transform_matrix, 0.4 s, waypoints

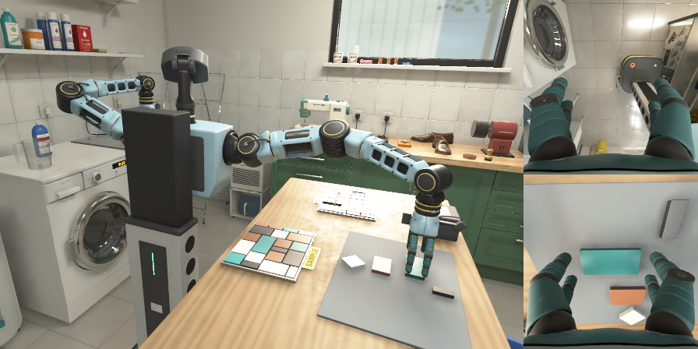R -39 -778 41, 0 0 -100, -100 6 0, 105, tips 19 -61 131, 19 60 131, -19 60 132, -19 -60 131. L 300 349 200, -1 1 -100, 0 -100 -1, 112, tips 19 66 131, 19 -66 131, -19 -66 131, -19 66 131. Base. Camera -899 -647 522, 89 33 -32, 36 -93 3
right matrix: -0.055 -0.998 0.001 -0.039 -0.998 0.055 0.001 -0.778 -0.001 -0.001 -1.000 0.041; gripper: 0.105; thumb: 0.019 -0.061 0.131; index: 0.019 0.060 0.131; middle: -0.019 0.060 0.132; ring: -0.019 -0.060 0.131
left matrix: 1.000 0.003 -0.007 0.300 0.003 -1.000 0.007 0.349 -0.007 -0.007 -1.000 0.200; gripper: 0.112; thumb: 0.019 0.066 0.131; index: 0.019 -0.066 0.131; middle: -0.019 -0.066 0.131; ring: -0.019 0.066 0.131
base: 0.000 0.000 0.000

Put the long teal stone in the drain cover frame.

right matrix: -0.055 -0.998 0.001 -0.037 -0.999 0.055 0.000 -0.776 0.000 -0.001 -1.000 0.020; gripper: 0.098; thumb: 0.019 -0.055 0.131; index: 0.019 0.054 0.131; middle: -0.019 0.055 0.132; ring: -0.019 -0.055 0.131
left matrix: 1.000 0.004 -0.006 0.300 0.004 -1.000 0.006 0.349 -0.006 -0.006 -1.000 0.200
